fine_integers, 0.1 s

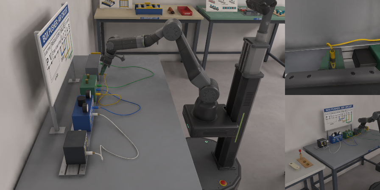R 712 -199 61, 40 1 -92, -1 100 0, 12. Base. Camera 559 1241 791, -7 -84 -53, -100 6 3
71246,-19941,6139,-148,27316,50,1218,0,0,0

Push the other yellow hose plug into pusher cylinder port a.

71243,-19896,6133,-148,27325,59,2918,-14,1,-1
